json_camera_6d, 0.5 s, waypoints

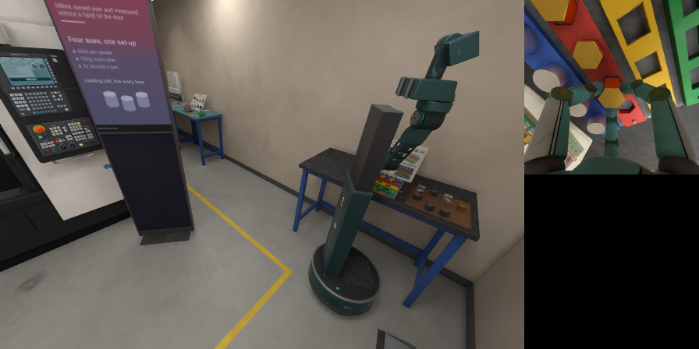R 905 -21 1518, -4 87 50, -97 -15 18, 30, tips 0 -23 152, 20 12 152, -20 12 151. Base. Camera 775, 4 -86 -50
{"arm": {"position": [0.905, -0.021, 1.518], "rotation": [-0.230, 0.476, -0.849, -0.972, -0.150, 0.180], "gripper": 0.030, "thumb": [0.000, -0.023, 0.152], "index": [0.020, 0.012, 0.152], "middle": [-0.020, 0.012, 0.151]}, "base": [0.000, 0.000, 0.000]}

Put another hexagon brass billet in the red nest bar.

{"arm": {"position": [0.904, -0.011, 1.524], "rotation": [-0.230, 0.474, -0.850, -0.973, -0.143, 0.184], "gripper": 0.015, "thumb": [0.000, -0.005, 0.143], "index": [-0.001, -0.002, 0.139], "middle": [0.000, -0.001, 0.140]}, "base": [0.000, 0.000, 0.000]}
